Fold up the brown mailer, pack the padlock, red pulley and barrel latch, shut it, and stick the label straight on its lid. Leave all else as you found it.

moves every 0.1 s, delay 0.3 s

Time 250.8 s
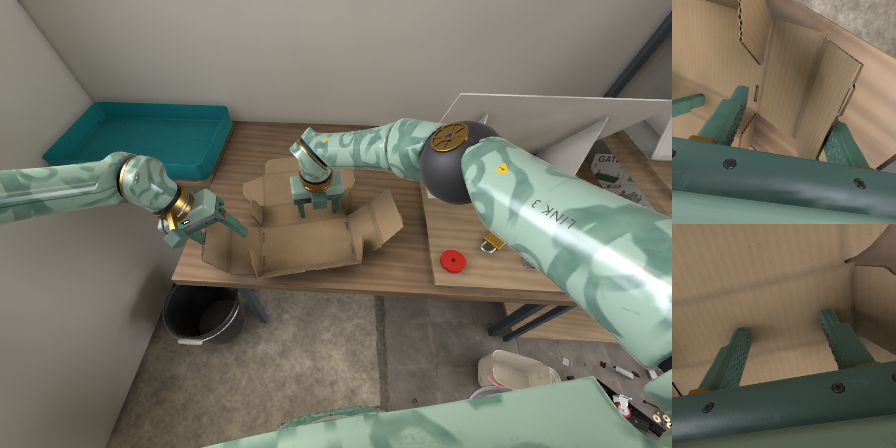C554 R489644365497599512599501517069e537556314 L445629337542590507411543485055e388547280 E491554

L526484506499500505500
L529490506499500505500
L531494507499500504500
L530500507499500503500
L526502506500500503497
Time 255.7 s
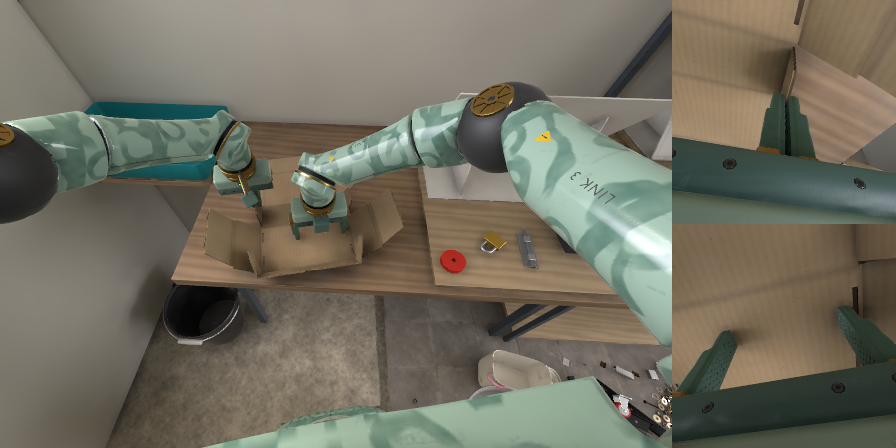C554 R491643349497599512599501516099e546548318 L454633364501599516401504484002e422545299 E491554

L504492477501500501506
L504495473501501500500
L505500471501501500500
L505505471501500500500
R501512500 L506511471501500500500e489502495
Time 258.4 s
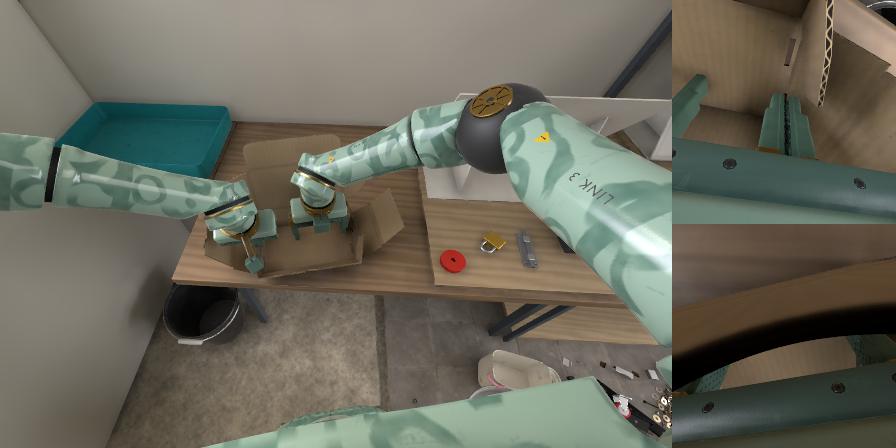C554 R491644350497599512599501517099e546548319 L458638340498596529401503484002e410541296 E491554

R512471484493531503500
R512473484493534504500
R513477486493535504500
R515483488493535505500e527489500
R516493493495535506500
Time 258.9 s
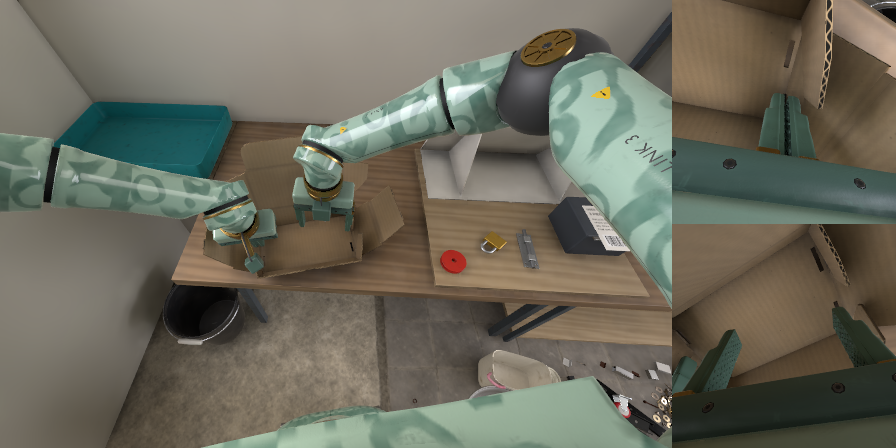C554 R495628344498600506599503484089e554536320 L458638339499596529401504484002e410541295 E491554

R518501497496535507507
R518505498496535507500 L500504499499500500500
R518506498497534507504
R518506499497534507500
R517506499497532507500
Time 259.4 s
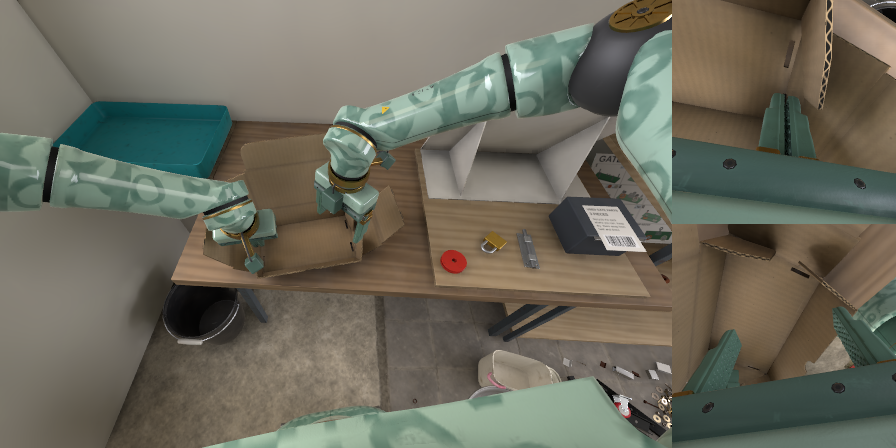C554 R503621339488599500568508427097e570531320 L458638339499596529401504484002e410540295 E491554

R511503500498520504500
R504501500499508501500
hold
hold
hold
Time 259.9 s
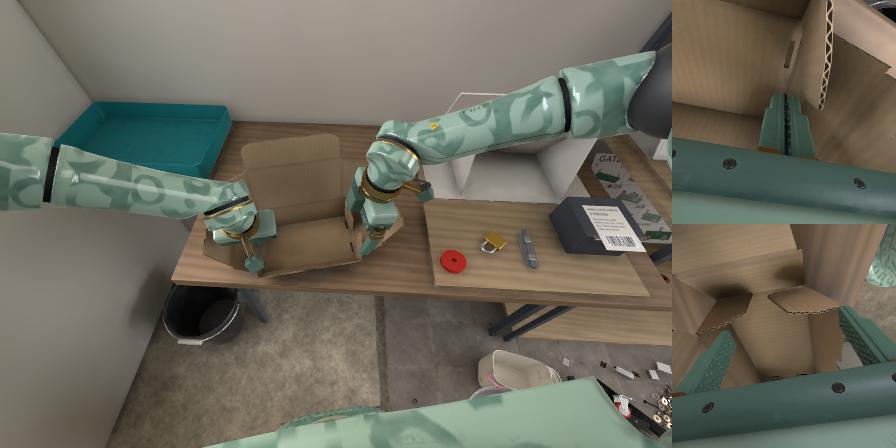C554 R512623339478597504518508402101e584535317 L458638339498596529401503484002e410540295 E491554

hold
hold
R500500499
hold
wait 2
R501508502501499500500 L500504499499500500490
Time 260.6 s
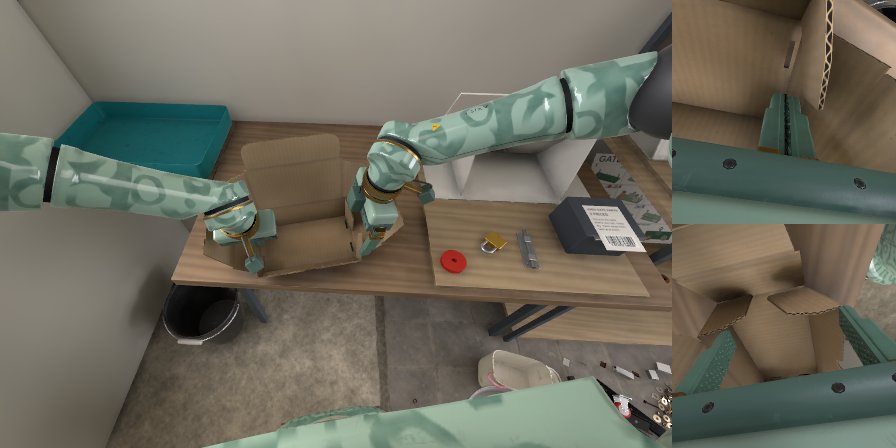C554 R512623338478597504517508402101e584535317 L458638339498596529401503484002e410540295 E491554

R502515504
R502514505502500500500
R500508505503500501500
R497505506501500500500
R495505510498500499500
R493505514496500499500
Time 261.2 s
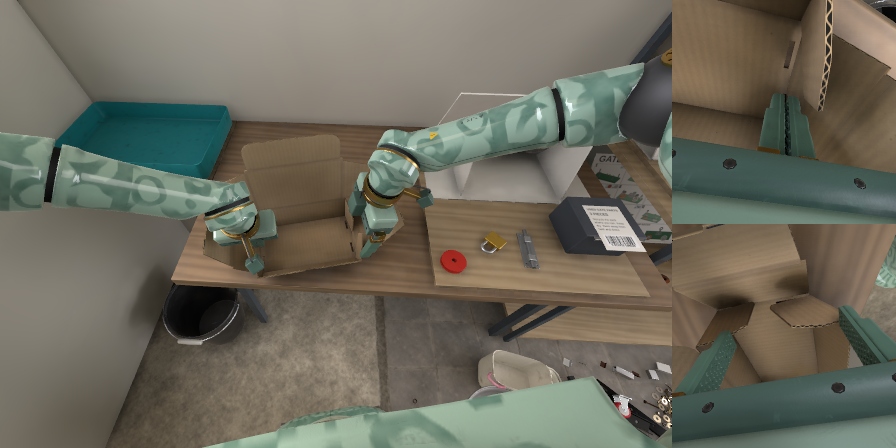C554 R513628340478597506518510402101e584538317 L458638339498596529401502484002e410540295 E491554

R495506514496500499500
R497508514497501499500
R498509512498501499500 L500503499499500498510
L501503500
L502500500
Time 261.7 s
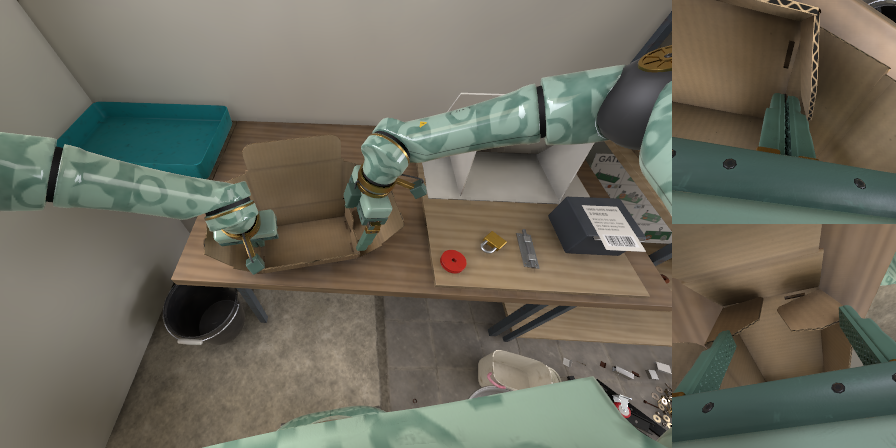C554 R510628344479598498519502402101e580540318 L458638339497596529401502484002e411540295 E491554

L503479500
L500457501499499500508
R501508499499500499500 L489450505497499497500
L478457508494499494509
L469464510493498491500
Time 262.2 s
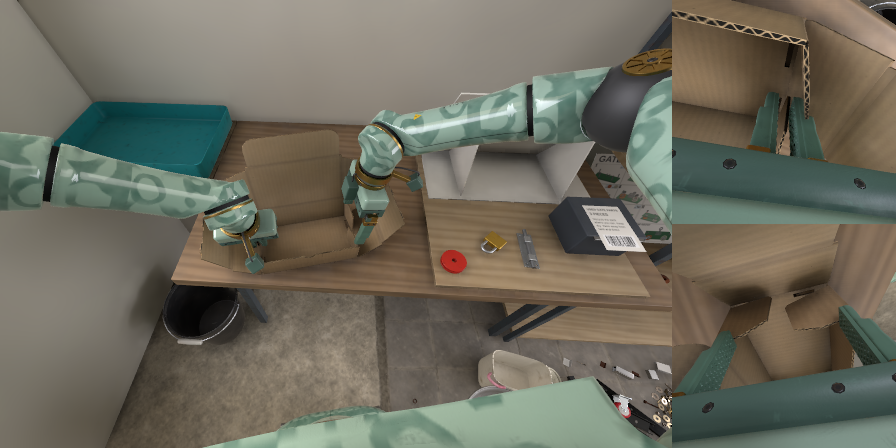C554 R510628347479598497518501402101e578540318 L459635339499596529401504484012e410539295 E491554

L463470509494496490500
L456483501497492490500
L452497494500489491500
L449504489502487492500
L452506489502486493500
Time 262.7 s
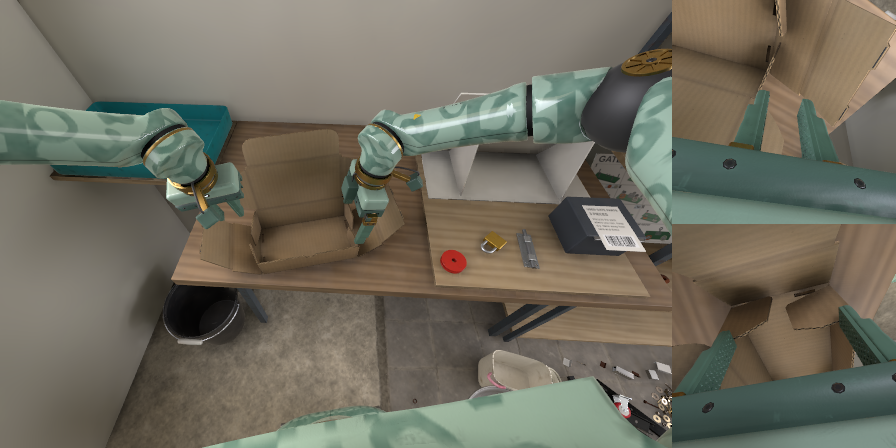C554 R510628347479598497518501402101e578541319 L446614342509597521403513480029e396527286 E491554

L470504493501491495500
L489502498
hold
hold
hold
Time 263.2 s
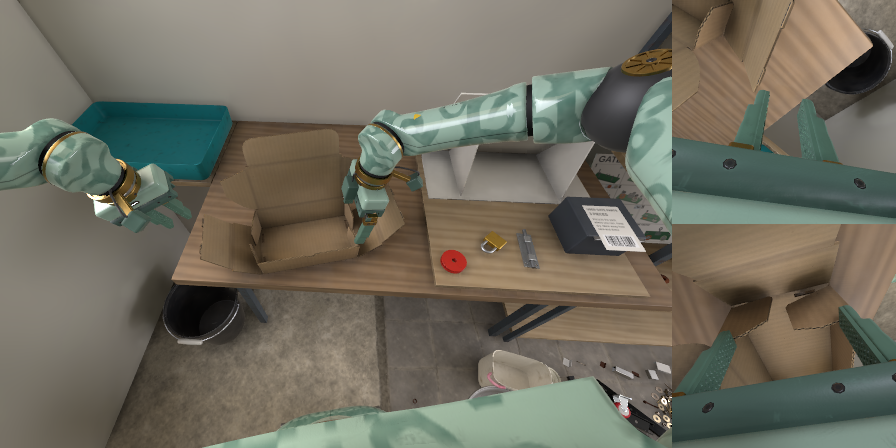C554 R510628347479598497518501402101e578541319 L423614338518595526412528461029e378530269 E491554

hold
hold
L501500500
hold
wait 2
L497513498500499500500
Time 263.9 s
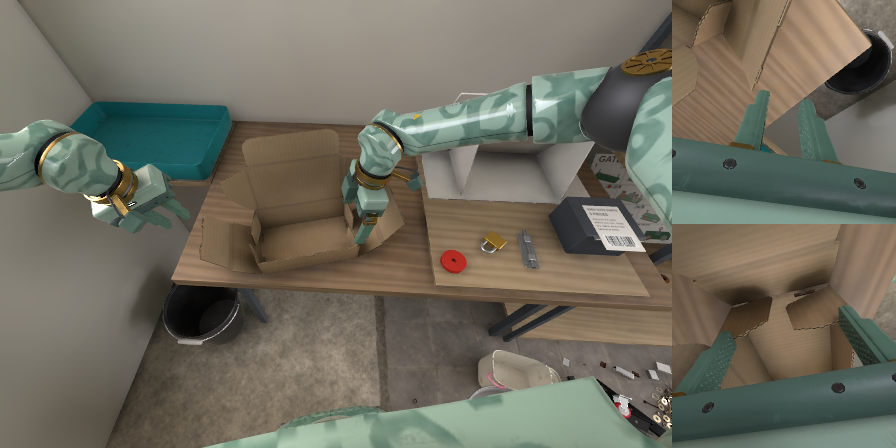C554 R510628347479598497518501402101e578541319 L423614338518595526412527461029e378530269 E491554

L495527495501498499500
L500535496501499498500
L507535500502500497500
L511535503502500497500
L513531503502501497500
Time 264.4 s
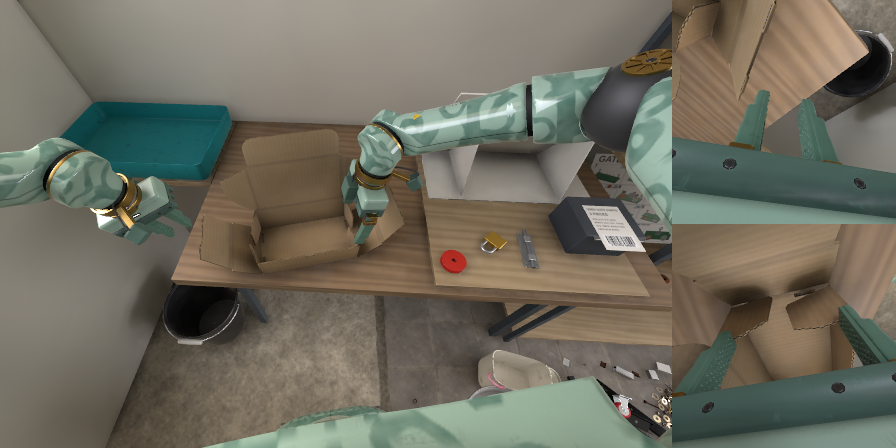C554 R510628347479598497518501402101e578541319 L422621336519595527413529460029e378533269 E491554

L518509505501504498500
L524485507500508499500
L530475509500510500500
R501508499 L532478509500511500500e514487516
R501509501499499499500 L529483509499510501500
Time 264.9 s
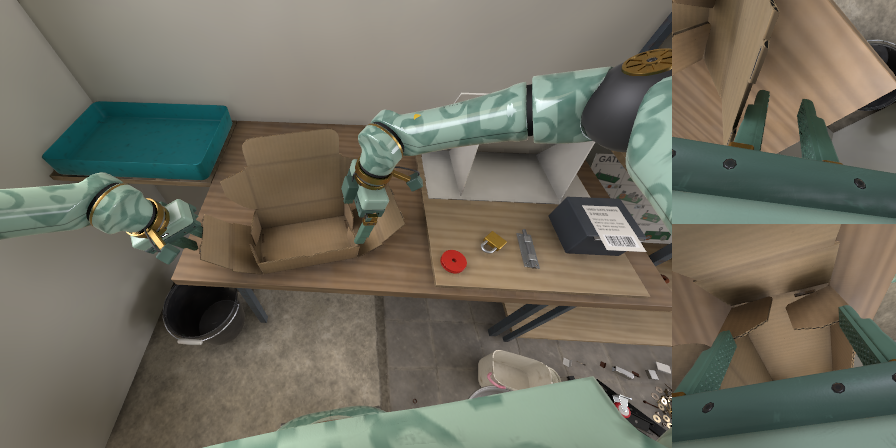C554 R510628347479598497518501402101e578541319 L429633338524593528413534464029e381543273 E491554

R500509503499498499488 L526487508499509503500
R500510502 L525491508499508504500
R501510501498499499490 L524495508499507505519
R501510499 L518498506499504504500
L512501504499501502504
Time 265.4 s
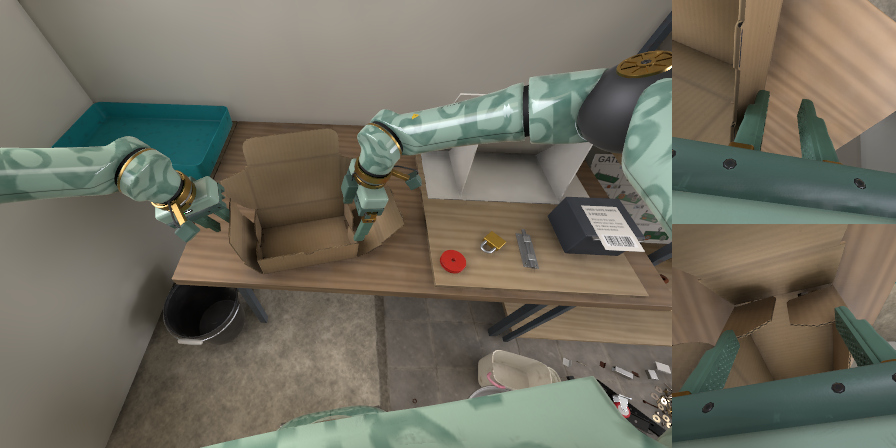C554 R510628349479598497520501402088e577541319 L444623342526594522407531481029e388537281 E491554

R500510499498500499500 L510506503
L512510504500500500488
L513513504
L513516503500500501503
L514515502501499505500
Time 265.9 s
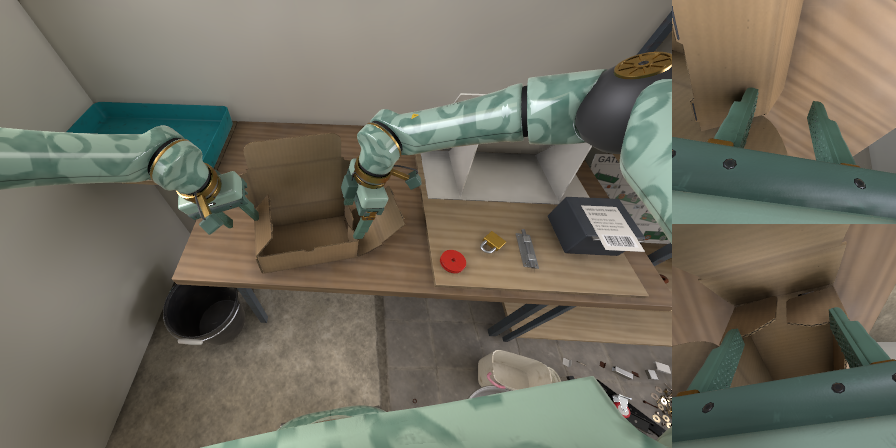C554 R510628349479598497520501402083e577541319 L453624345523595520405526485045e396536288 E491554

L514513502502498510509
L514515503502498513500
R501510500 L509515504503497515494
L503515504506497514500
L498515505509497512493e516509506
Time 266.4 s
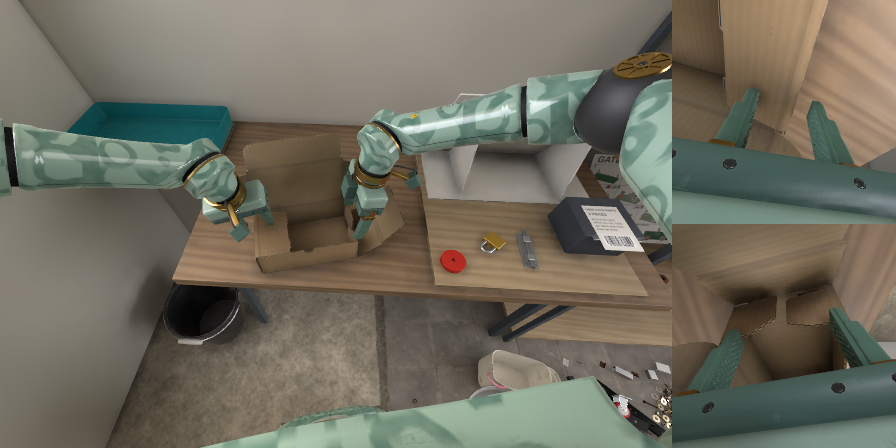C554 R510628349479598497520501402084e577541319 L459629346513597523403517483048e405538293 E491554

L495515505511498508500e506513502
L496515505513500504493
L495511504513501503500
L497511503512500502491
L496507502510500502500
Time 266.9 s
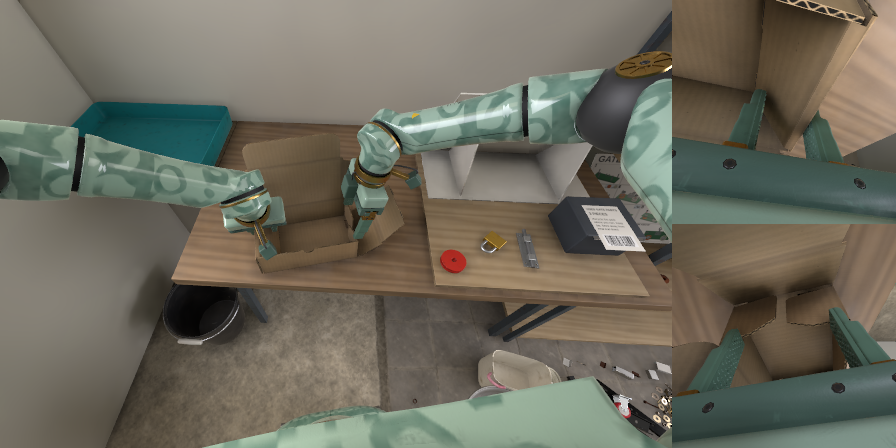C554 R510628349479598497520501402084e577541319 L460636347492593537402499479030e416540298 E491554

L495507501507500502490
L493507500504499502490
L491507500502499502490
L492507500500499502490
L493507501499499503490
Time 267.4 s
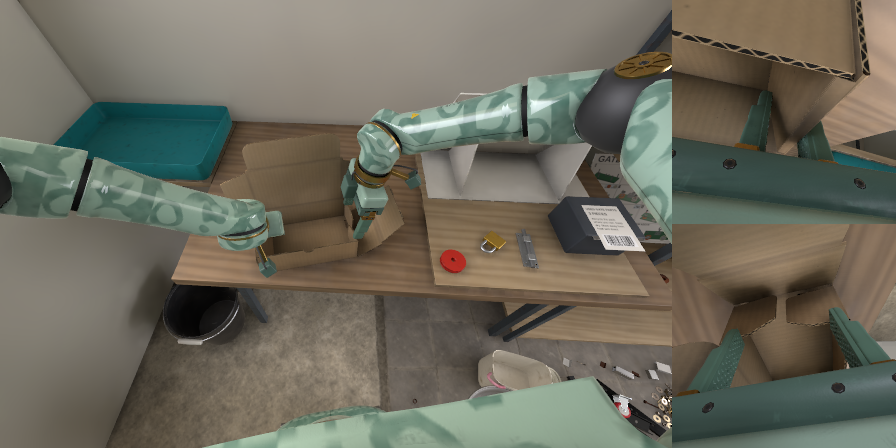C554 R509628349479598497520501402083e576541319 L459637348491584554402502481023e415543298 E491554

L493507501499499503490
L494507501499499504490
hold
L494507501
hold
